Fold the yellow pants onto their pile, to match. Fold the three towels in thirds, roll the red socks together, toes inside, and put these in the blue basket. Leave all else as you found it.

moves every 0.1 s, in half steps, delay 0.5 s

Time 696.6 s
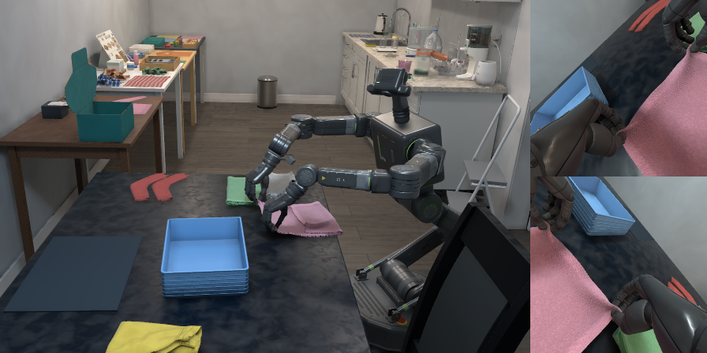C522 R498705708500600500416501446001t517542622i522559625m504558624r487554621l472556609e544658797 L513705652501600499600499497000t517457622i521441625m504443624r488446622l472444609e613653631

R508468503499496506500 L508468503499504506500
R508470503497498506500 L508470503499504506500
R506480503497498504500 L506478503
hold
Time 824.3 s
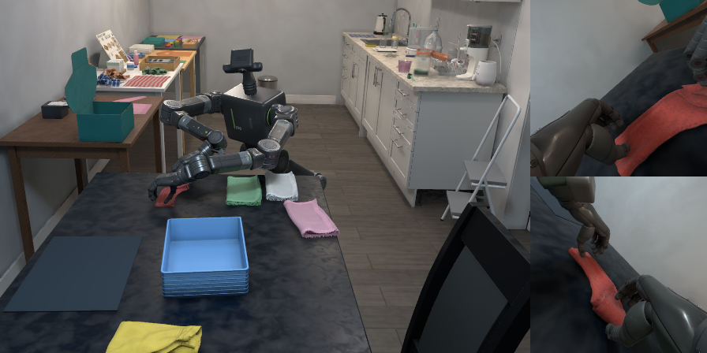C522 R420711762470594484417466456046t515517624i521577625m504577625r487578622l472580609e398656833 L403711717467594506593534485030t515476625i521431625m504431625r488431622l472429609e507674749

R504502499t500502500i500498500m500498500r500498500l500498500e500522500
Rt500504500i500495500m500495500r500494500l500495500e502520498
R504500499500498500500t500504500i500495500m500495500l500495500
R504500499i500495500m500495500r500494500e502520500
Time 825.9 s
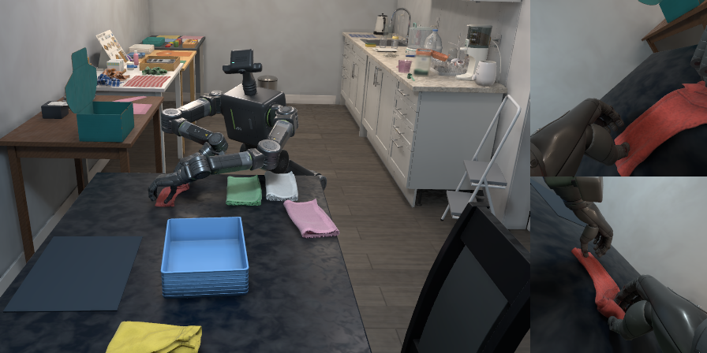C522 R420712760470594483418466455018t515529624i521562626m504562625r487562622l472564609e397666833 L403711717467594506593534485029t515475624i521431625m504431625r488431622l472429609e507674749

R500500502495500507500t500506500i500492499m500494500r500494499l501494500
Rt500507500i500491498m500494500r500494500l501494500
Rt500503499m500493499
Rt500509498m500496498
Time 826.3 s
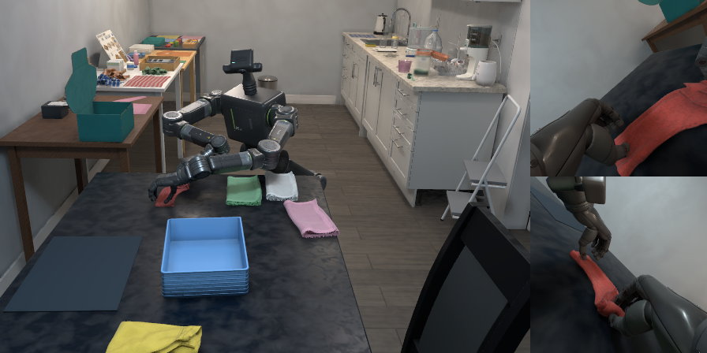C522 R420712760463591480421458456009t515533625i521557626m504557626r487556622l472558609e398669833 L403712717467594506593534485029t515475624i521431625m504431625r488431622l472429609e507674749

Rt501517495i499488496m500494497
Rt502525491i498484494m501493496
Rt502526490i498483493m501492496
hold
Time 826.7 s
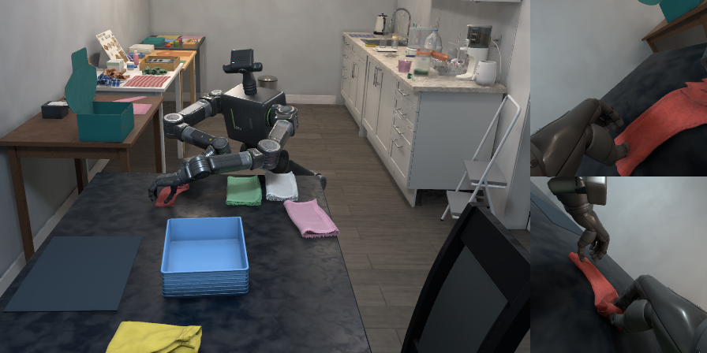C522 R420712760459588477422453458003t515535626i521553627m504553627r487549622l472551610e399672833 L403711717467594506593534485029t515475624i521431625m504431625r488431622l472429609e507674749

hold
Ri493487495
hold
hold
hold
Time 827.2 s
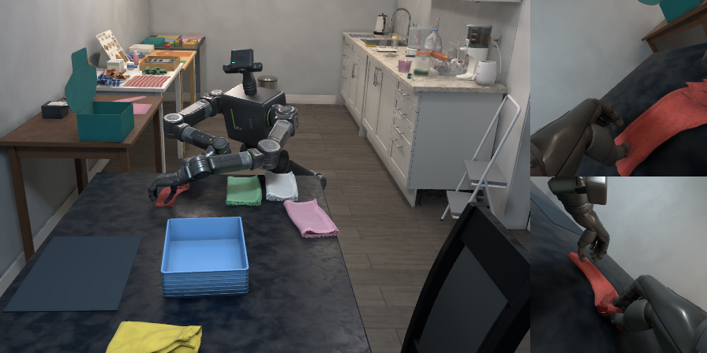C522 R420712760459588477422453458001t515536625i525551626m504552627r487547622l473549609e399672833 L403712717467594506593534485029t515475624i521431625m504431625r488431622l472429609e507674749

Lt500501501
hold
hold
R496490499506498489500e493508507 L506488501
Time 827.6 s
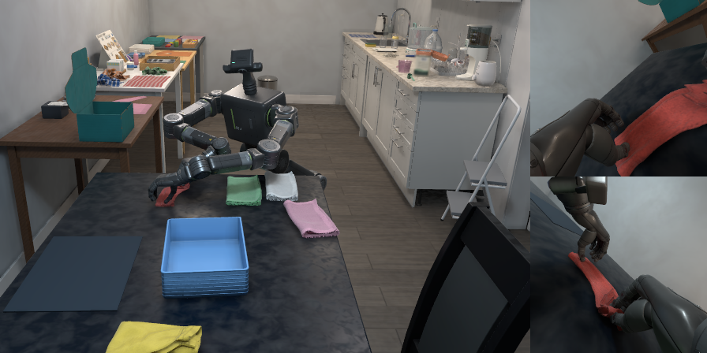C522 R420712760459588477422453458000t514536625i524550625m504552627r487547622l473549609e399672833 L403711717467594506593534485029t515475624i521431625m504431625r488431622l472429609e507674749

R494482497514498476500 L510478500500502502500
R490478496517498468500 L514470498t500501500
R492478497517498468500 L519470497500502502500t500500499
R492480497517496470500 L543478487499510504500
R492480497517492472500 L569488475501520506500
R492482497517492472500 L585498465503524507500
R493482495517492472500 L585498465503524509500
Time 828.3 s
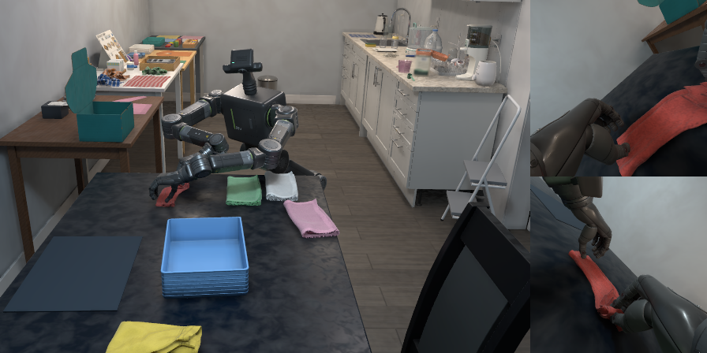C522 R419711760469593483419464454000t513536625i524550625m504552627r487547622l473549609e398672834 L404709717466594506593534485030t515476625i521431625m504431625r488431622l472429609e508673749

R491484494517492470500 L583498465503526509500
R490486496515492472500 L580498466503524507500
R494490499509494483500 L550496482501516504500
L521496497
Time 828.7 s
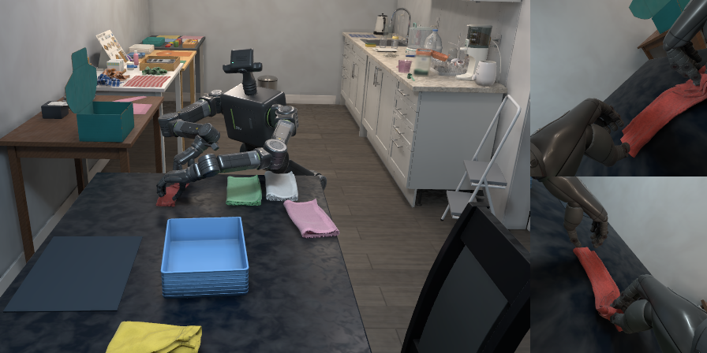C522 R419708759489599494415487448000t513536625i524550625m504552627r487547622l473549609e395671836 L414706713464593509590537477030t515476624i521431625m504431625r488431622l472429609e513673748

hold
hold
hold
L499498504
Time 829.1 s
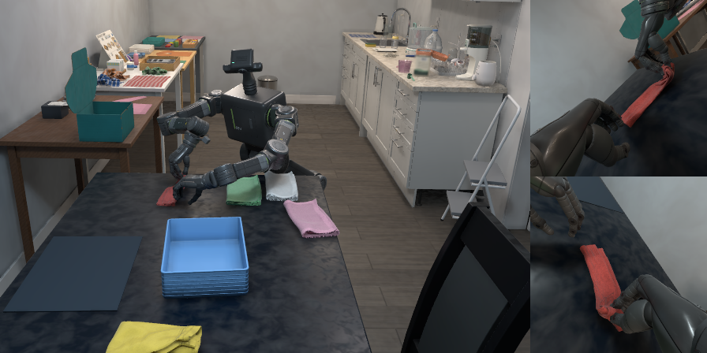C522 R418705758508600505418509444000t513536625i524549625m504552627r487547622l473549609e394670836 L431706705461590517583543464030t515476624i521431625m504431625r488431622l472429609e513673748

hold
R499498504500500498500
R496494499505496493500
R490490496512492486500
R487486492515488480500e506482491
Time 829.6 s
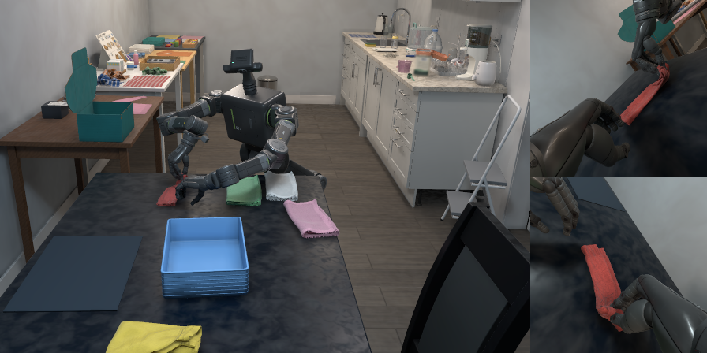C522 R418705758508599506418510443000t513536625i524549625m504552627r487547622l473549609e394670836 L431706705461590517582543462030t515476624i521431625m504431625r488431622l472429609e513673748

R487486492516488478500
R487488492516486478500
R489488492516486478500e516478486
R489492490515484480500e519470483
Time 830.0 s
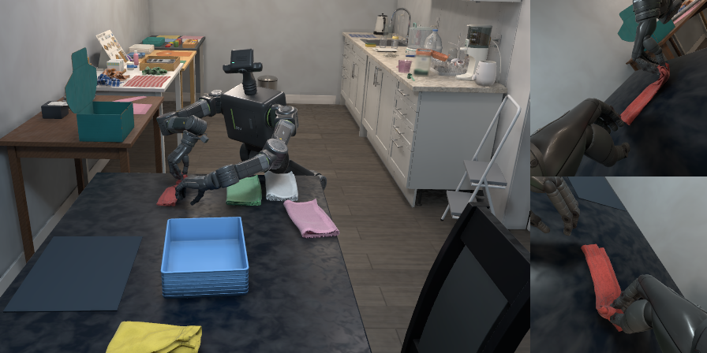C522 R418705758510599507419512443000t513536625i524549625m504552627r487547622l473549609e394670836 L431706705461590517582543462030t515476624i521431625m504431625r488431622l472429609e513673748

R488494486515484484500e526462478
R488500484514482488500e537464474
R489498482514480488500e550464468
R490498486512482488500e559470463
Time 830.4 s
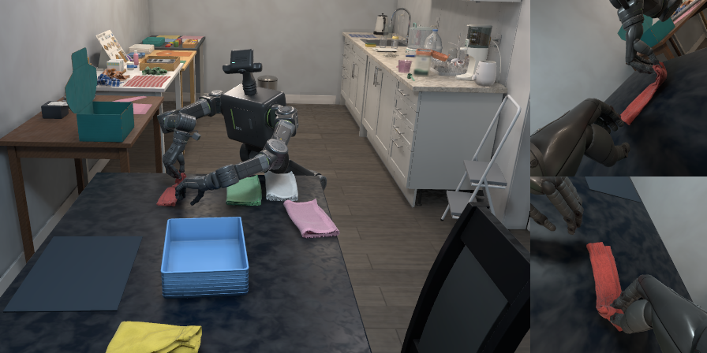C522 R415702756523595520427530439000t513536625i523549625m504552626r487547622l473549609e395667835 L431706705461590517582543462030t515476624i521431625m504431625r488431622l472429609e513673747

R490498486512484488500e579476462
R491498492509486491500e583478463
hold
hold
